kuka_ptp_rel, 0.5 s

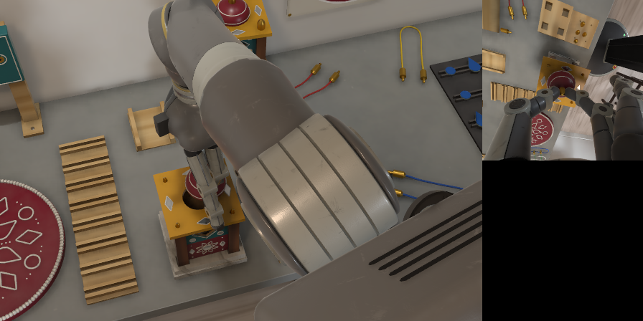R joints -77 22 -77 117 3 75 147, 474 77 1042, -5 -1 -100, -100 -1 5, 7, tips 0 -17 175, 30 95 177, 0 13 178, -30 95 177. Torso joints 740. Base. Camera -81 334 1931, 50 -29 -82, -49 -87 1

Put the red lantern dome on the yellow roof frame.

PTP_REL {A1 -1.42, A2 0.75, A3 0.49, A4 0.30, A5 1.07, A6 -0.83, A7 1.27}
GRIP(0.0)
